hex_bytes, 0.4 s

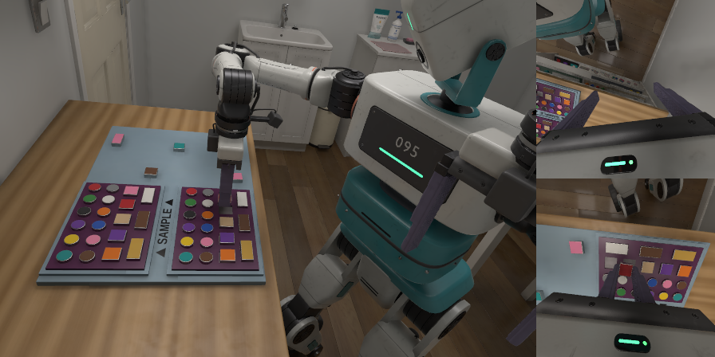R -22 505 623, 0 100 1, 7 1 -100, 29. L 270 298 262, 0 100 0, 56 0 -83, 128. Base. Camera 562, 9 58 81, 99 -15 0

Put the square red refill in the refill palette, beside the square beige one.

82B84988B7ED7F5784D9C800800800800800800000800800800
